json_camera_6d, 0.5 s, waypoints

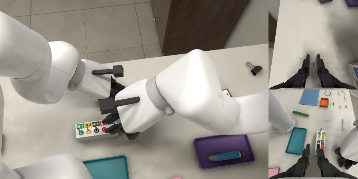R -51 84 646, -68 48 56, -29 -87 40, 18. L -56 2 813, 67 30 68, 1 91 -42, 18. Camera 768, 0 -42 -91
{"right": {"position": [-0.051, 0.084, 0.646], "rotation": [-0.675, -0.113, -0.729, -0.285, -0.871, 0.400], "gripper": 0.018}, "left": {"position": [-0.056, 0.002, 0.813], "rotation": [0.743, -0.289, -0.604, 0.013, 0.908, -0.419], "gripper": 0.018}}

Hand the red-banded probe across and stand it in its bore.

{"right": {"position": [-0.050, 0.084, 0.645], "rotation": [-0.674, -0.114, -0.730, -0.288, -0.869, 0.401], "gripper": 0.018}, "left": {"position": [-0.057, 0.003, 0.813], "rotation": [0.741, -0.285, -0.608, 0.004, 0.908, -0.420], "gripper": 0.000}}
